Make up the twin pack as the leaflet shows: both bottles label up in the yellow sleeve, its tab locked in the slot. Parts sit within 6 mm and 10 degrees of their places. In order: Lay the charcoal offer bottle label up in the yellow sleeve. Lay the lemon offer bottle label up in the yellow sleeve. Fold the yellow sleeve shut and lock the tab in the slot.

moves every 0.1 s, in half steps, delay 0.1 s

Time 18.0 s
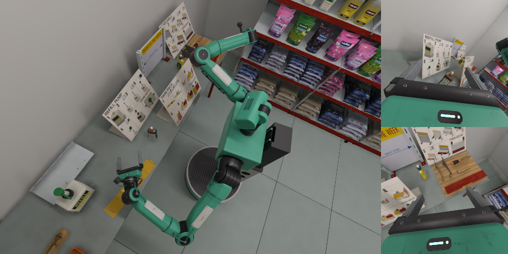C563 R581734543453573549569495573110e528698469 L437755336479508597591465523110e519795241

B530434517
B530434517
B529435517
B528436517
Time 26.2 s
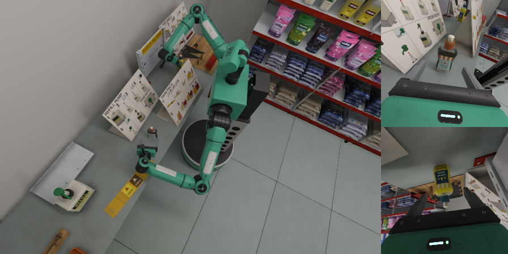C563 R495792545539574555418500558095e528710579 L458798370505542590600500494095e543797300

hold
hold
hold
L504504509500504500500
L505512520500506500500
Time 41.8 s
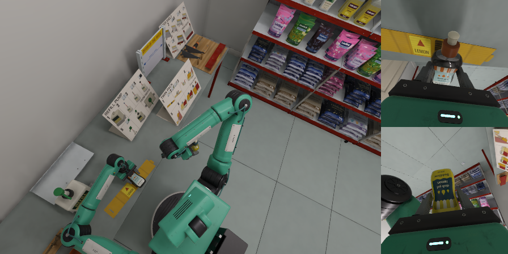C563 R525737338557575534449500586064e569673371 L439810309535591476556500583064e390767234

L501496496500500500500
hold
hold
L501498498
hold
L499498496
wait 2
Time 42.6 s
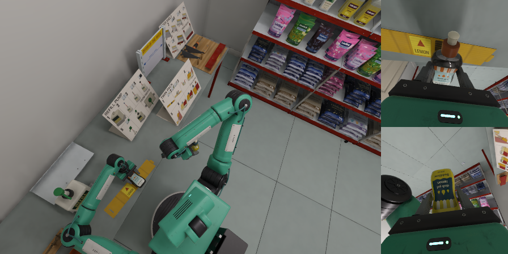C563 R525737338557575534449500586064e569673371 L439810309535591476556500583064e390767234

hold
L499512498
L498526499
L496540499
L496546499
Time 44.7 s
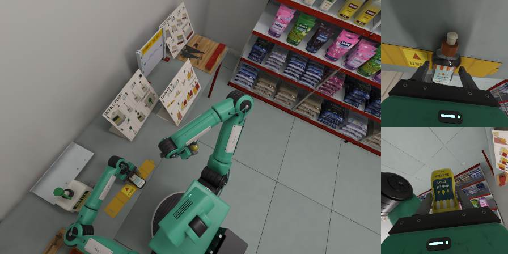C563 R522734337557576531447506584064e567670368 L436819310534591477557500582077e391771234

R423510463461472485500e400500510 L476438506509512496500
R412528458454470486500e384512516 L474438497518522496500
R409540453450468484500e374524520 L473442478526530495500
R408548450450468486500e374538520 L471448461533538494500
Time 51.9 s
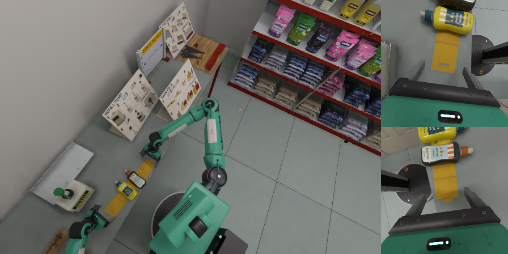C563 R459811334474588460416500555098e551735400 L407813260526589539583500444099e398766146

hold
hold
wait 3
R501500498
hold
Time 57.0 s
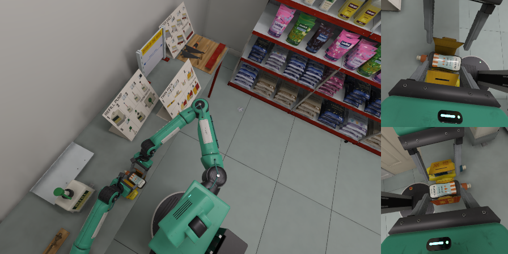C563 R446799315465577447417500555080e538737399 L437806305532582547583500444080e390786195

R516506519498500501500 L511538511507500496500
R510504509 L507532506505500495500
R504500501 L505526503505500495512
L502516501
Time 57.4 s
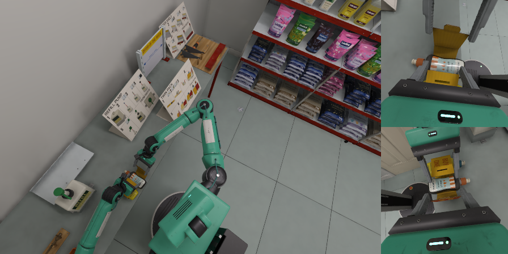C563 R448800318464576446417500556079e543739400 L439814307534579551583500444088e392791193

hold
hold
L502494499
L502482499
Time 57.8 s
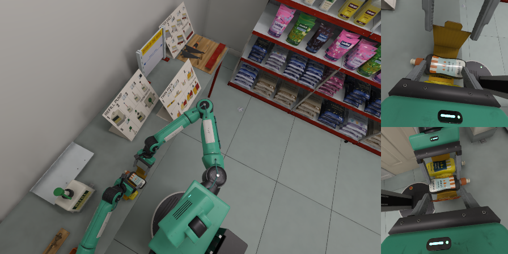C563 R448800318464577446417500556079e543739400 L439814307535578551583500444092e393791193

L502466499502500499500
L505442503507500496500
L509424511513500491460
L517422523520500487460
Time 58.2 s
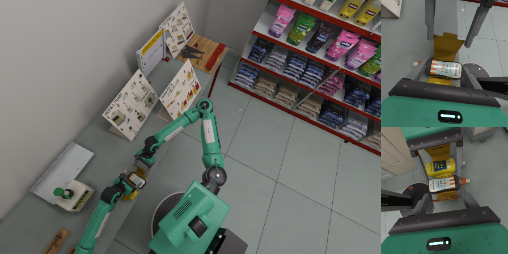C563 R448800318464577447417500556079e543739400 L440803309537575555583500444077e391789194

L523436531525500484460
L522456527520500487460
L516474519515500492460
L508488508
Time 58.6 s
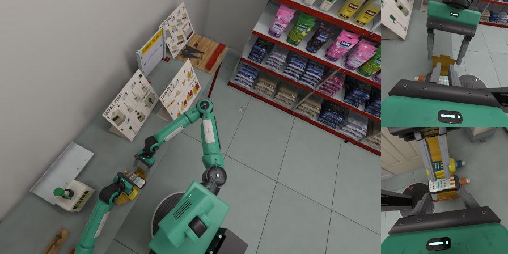C563 R448800318464577446417500556079e543739400 L444793315543562565583500444000e392791196

L503496503502500499500
hold
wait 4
L501500496
L500500494
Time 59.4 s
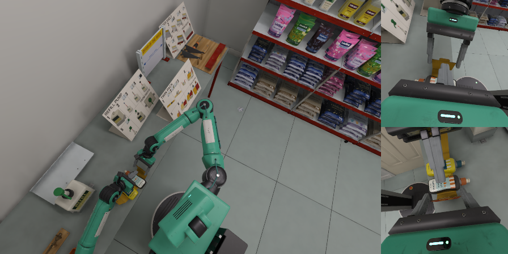C563 R448800318464577447417500556079e543739400 L444793315544562565583500444000e393791196

hold
hold
hold
L512498516501500498500
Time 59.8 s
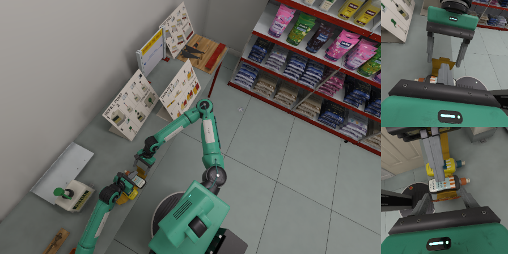C563 R448800318464577447417500556079e543739400 L444793315544562565583500444000e393791196

L523498531
L528498541499500502500
L530500541495500505500
L523508531495500505500
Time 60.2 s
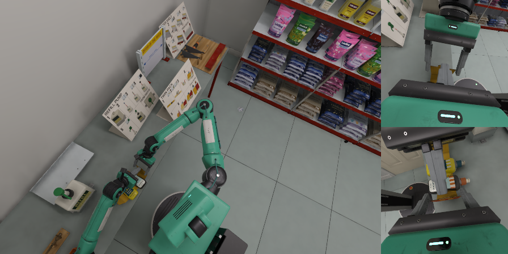C563 R448800318464577447417500556079e543739400 L449793323543563564583500444000e393792206

L514516516495500503500
L501514496
L492508483
L487508478505500497500
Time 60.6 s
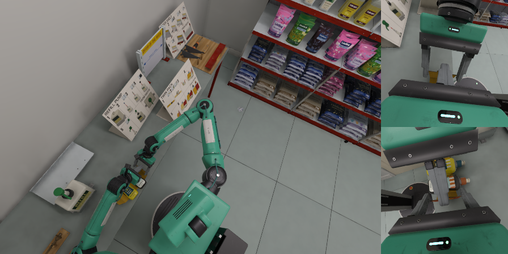C563 R448800318464577447417500556079e543739400 L450796324543565563583500444000e394793208

L489514480512500495500
L492518485518500488500
L495520488523500483500
L498520493528500481500
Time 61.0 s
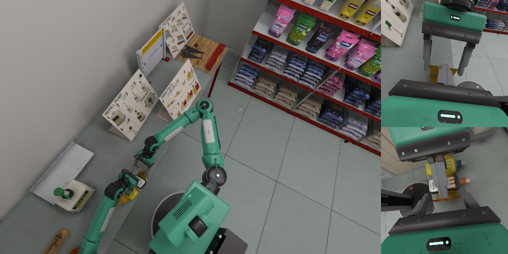C563 R448800318464577447417500556079e543738400 L448799321547555569583500444000e397798198

L501498498500500500500
L499496498
hold
hold
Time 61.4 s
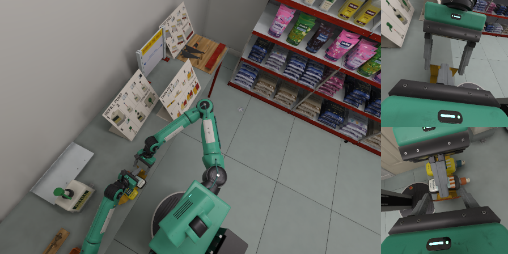C563 R448800318464577447417500556079e542739400 L448799321547555569583500444000e397798199

hold
hold
Le486476498
L501498496e468448496
L503498497e460430495
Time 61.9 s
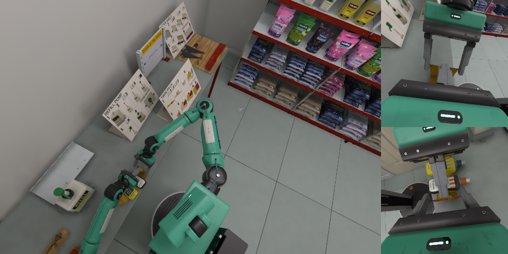C563 R448800318464577447417500556079e543739400 L448799321547555570583500444000e393793198

L504498499500502500500e463428498
Le467428499
L502500499e470428502
Le472428503
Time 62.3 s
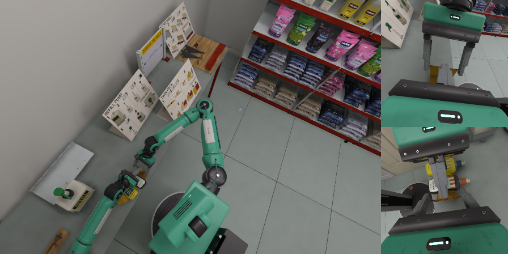C563 R448800318464577447417500556079e542738400 L448799321547555569583500444000e386778198

Le476428506
L503498497e479426509
Le484430512
hold
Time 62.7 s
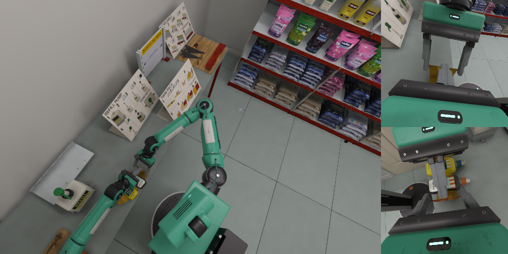C563 R448800318464577447417500556079e543739400 L448798321547555570583500444000e382762199

hold
hold
hold
L497508497503500497500
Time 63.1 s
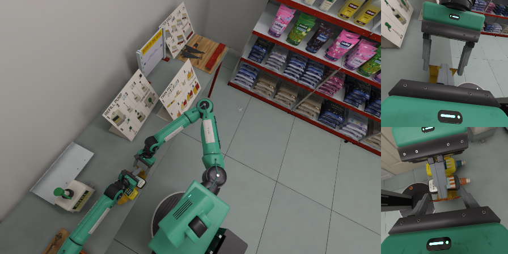C563 R448800318464577447417500556079e543738400 L448798321547555570583500444000e382761200

L495516497508500494500
L497518497518500488500
L501516498523500483500
L500510500520500487500
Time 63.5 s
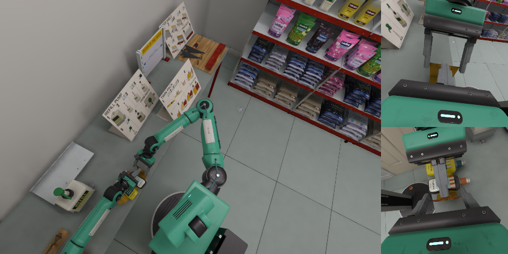C563 R448800318464577447417500556079e543738400 L447802321551543575583500444000e384769194

L502502501515498492500e510530486
hold
L502498499
L496494491495502503500
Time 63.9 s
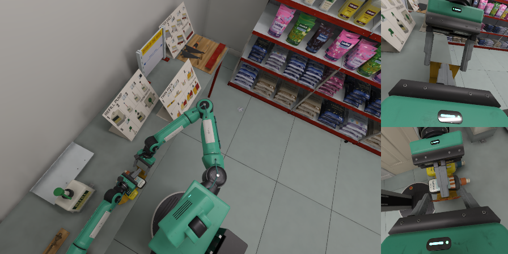C563 R448800318464577447417500556079e543738400 L447802321552536578583500444000e385773192

L489488478488502507500
L477476461479500515500
L466466443471500521500
L452456425464500526500e487402457
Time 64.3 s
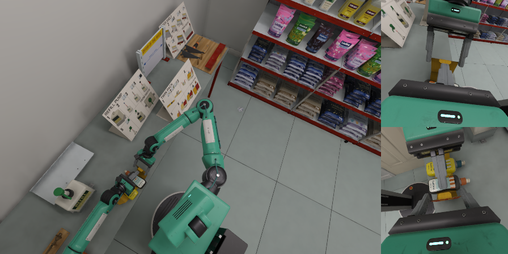C563 R448800318464577446417500556079e543738400 L442798314548551571583500444000e382761188

L444454410460500526500e495398451
L436462400460500526500
L433474395462500525500
L430486392465502524500
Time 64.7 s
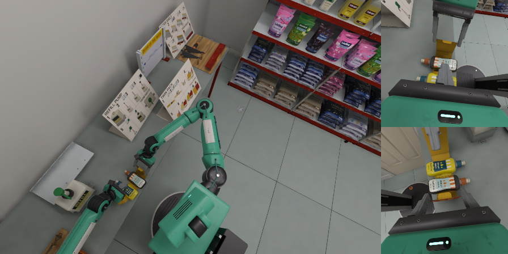C563 R448800318464577447417500556079e543739400 L429790293536576554583500445000e383743175

L428496391467502524500
L427508393467500522500e522474435
L432522399468500520500e520482448
L449556422475500516500e514504462
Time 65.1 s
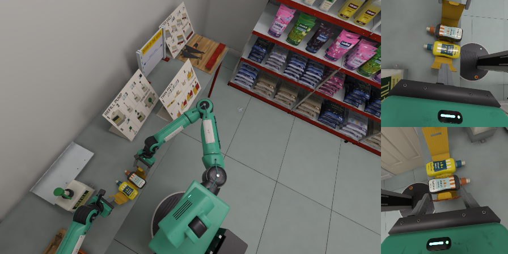C563 R448799318464577447417500556079e543738400 L414791271523591534583500444000e387738161

L471584455485500510500e505520489
L503582503500502500500
R501500498 L532558542515502490500
R496502491 L547526563526500482500
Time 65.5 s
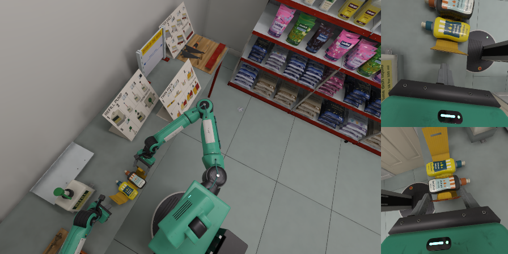C563 R448799318464577447417500556079e542738400 L413807270523592533583500444000e387743161

R489504478 L547502564533498478500
R479510463 L539492554538500475500
R471514453 L532494544536500474500
R473522453500498500500 L527500538525500484500e498524508
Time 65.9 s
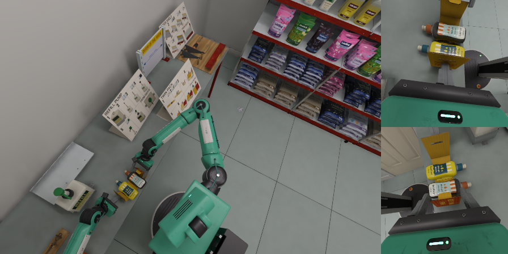C563 R444801311464577447417500556080e534738398 L421807282537576553583499444000e387751162

R479528463 L526508536512500493500e490514528
R488530476 L526512536505500497500
R493526486 L523516531
R496524491 L518518524
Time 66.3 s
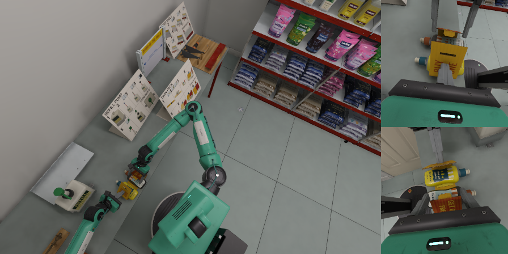C563 R440807306464577447417500555080e526741397 L426810289539572558583500444000e385754168

R498522491 L516520517
R500512494 L511520511
L509516506
L505508503
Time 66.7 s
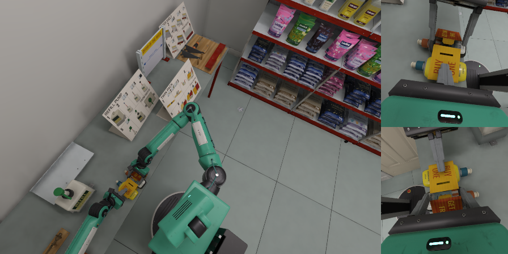C563 R439810305464577446417500555079e524743396 L428814292539572558583500444000e384756172

hold
hold
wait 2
R497500489e483494495
R489500478
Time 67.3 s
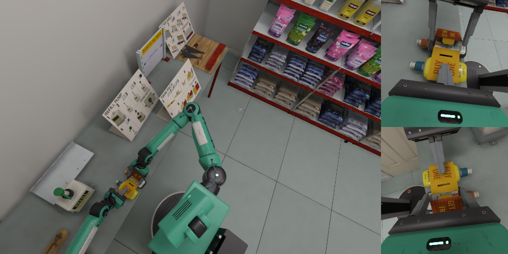C563 R439810304464576446417500555079e523743396 L428815292539572558583500444000e384756172

R483500471
R483500471
R486500474
R491502481
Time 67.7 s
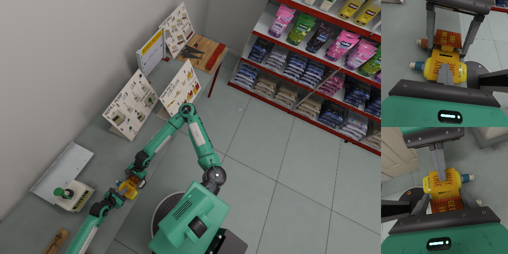C563 R435811299464577447417500555080e517742393 L428815292539572558583500444000e384756172

R495504488
R498506493
R499506496
R501506496
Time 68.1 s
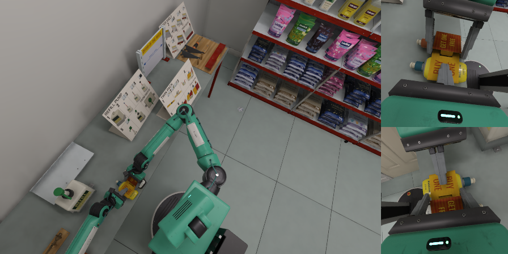C563 R434812297464577447417500555079e514743393 L428815292539572558583500444000e384756172

R502504499
R502504499
R499504496
R498504493
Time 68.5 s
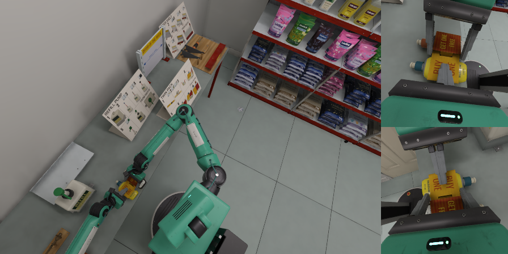C563 R434813297465577446417500555079e514744392 L428815292539572558583500444000e384756172

R498504493
R500502494
hold
hold
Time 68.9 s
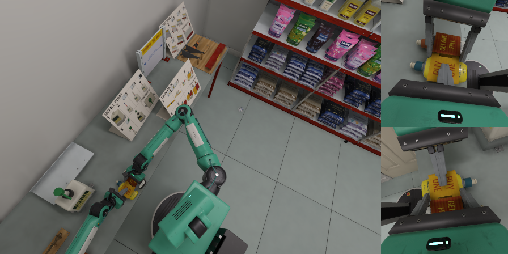C563 R433813296464577446417500555079e513744392 L428815292539572558583500444000e384756172

hold
L503488503502500499500
L506478508505500497500
L515478521507500496500
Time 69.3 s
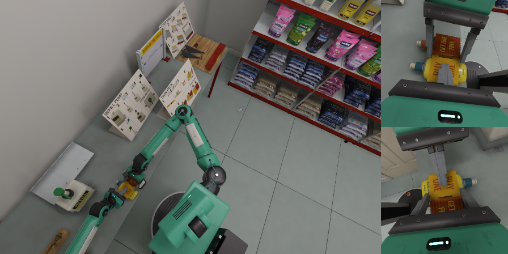C563 R433813296464577446417500555079e513744392 L428813293540570559583500444000e384756172

L525484532508500494500
L531490539508500494500
L529494539507500496500e491508539
L521502529505500497500
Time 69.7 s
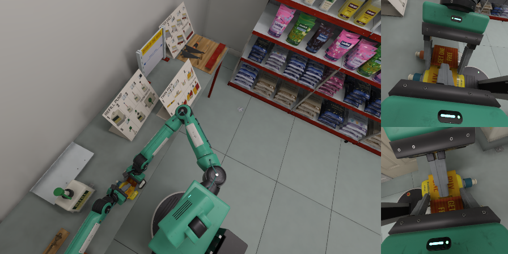C563 R433813296464576446417500555079e513745392 L434811301543565562583500444000e383758179

R502502499500500500515 L511508513
L507510504
L502508501
L502510499502500501500
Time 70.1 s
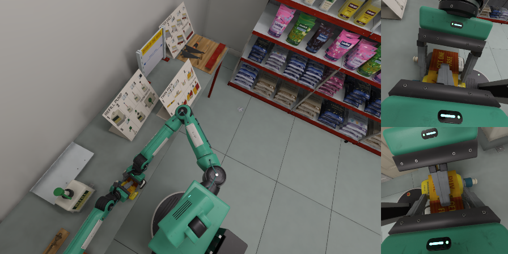C563 R433814296465576446417500555094e513745392 L435813303543565563583500444000e383760182

L502510499
L502508499
L502508501
hold
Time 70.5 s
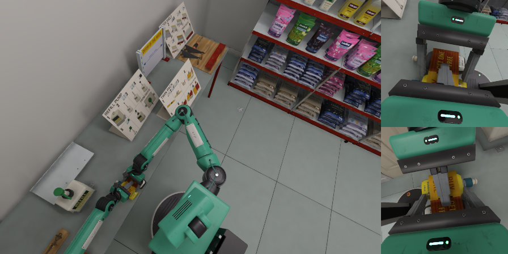C563 R434814296464576446417500555094e513745392 L435814303543564564583501444000e383761181

R500498500
L501506498
hold
R502498499
hold
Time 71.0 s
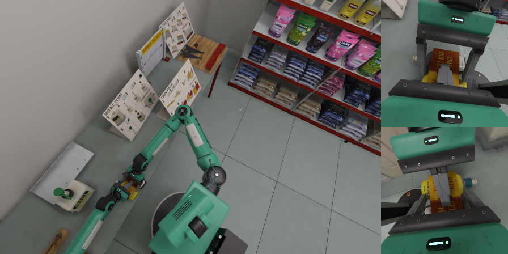C563 R433813296464576446417500555094e513745392 L435814303543564564583500444000e383761181

R502496501 L502504499
R505486505 L501494496496500501500
R509474511 L496480491493500504500
R518458519502500499500 L489458480490500508500
R525446530505500497500 L481440464487500511540
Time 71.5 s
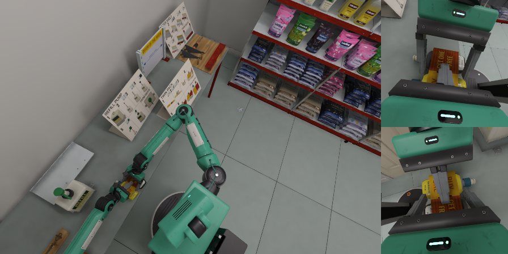C563 R434810298465577446417500555094e516742393 L434812301542566562583500444000e383757180

R535432547507500496500e552448516 L467428446482500514540
R543428561510500492500 L458424433477500515540
R545430564511500491500 L455430430477500515540
R542440559510498492500 L458440433479500515540
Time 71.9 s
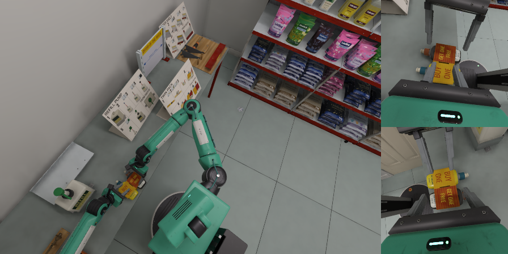C563 R442796309468581452417500556094e529731397 L426796290535578552583500444061e384744170

R530454543508498494500 L468458450485500510500e511464468
R520472526505500495500 L479474470490500506500e507472483
R509488513 L490488485e503488495
R503496503e504494501 L497496495498502501500
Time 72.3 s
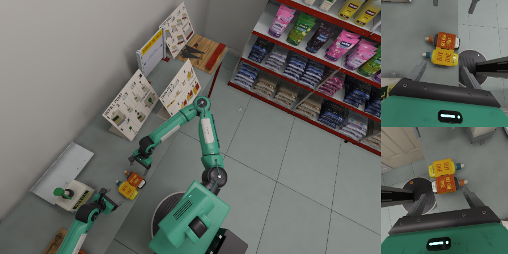C563 R447788317471585456417500555094e537728398 L420788281530584545583500444091e386739165

hold
hold
hold
hold
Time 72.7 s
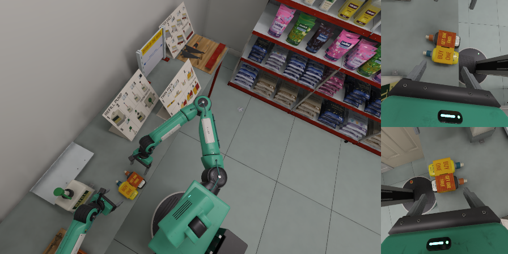C563 R447788317471585456417500555094e537727398 L420788280530585544583500444091e386738165

hold
hold
hold
L504496501
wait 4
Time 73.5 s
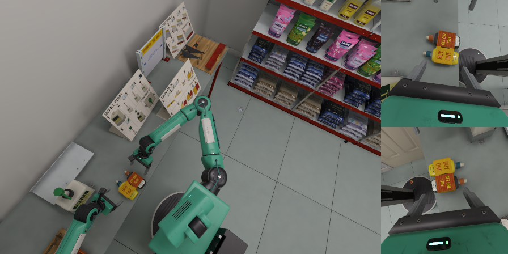C563 R447788317471585456417500555094e536727398 L420788281530585544583500444091e386738165

hold
hold
hold
hold
